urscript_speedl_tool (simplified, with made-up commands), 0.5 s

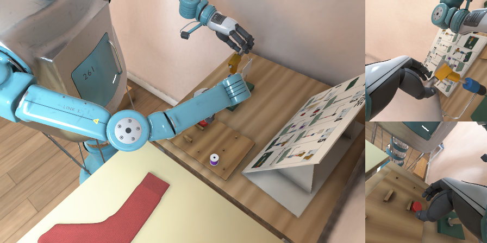R 28 665 530, 0 100 0, -57 0 82, 41, tips 15 19 124, 24 74 126, 6 75 125. L 158 517 678, 63 76 -17, -47 55 69, 31, tips 15 -24 124, 24 -69 126, 6 -70 126. Base. Camera 1507, -5 79 60, 100 7 0

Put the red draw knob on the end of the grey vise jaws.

right: speedl(in_tool([0.000, 0.000, 0.000, 0.00, 0.00, 0.00]), a=5)
right: rq_move(147)
right: set_thumb([0.000, 0.000, 0.000])
right: set_index([0.000, 0.000, 0.000])
right: set_middle([0.000, 0.000, 0.000])
left: speedl(in_tool([0.000, -0.003, 0.001, -0.67, 0.00, 0.00]), a=5)
left: rq_move(173)
left: set_thumb([0.000, 0.000, 0.000])
left: set_index([0.000, 0.000, 0.000])
left: set_middle([0.000, 0.000, 0.000])
set_base([0.000, 0.000, 0.000])
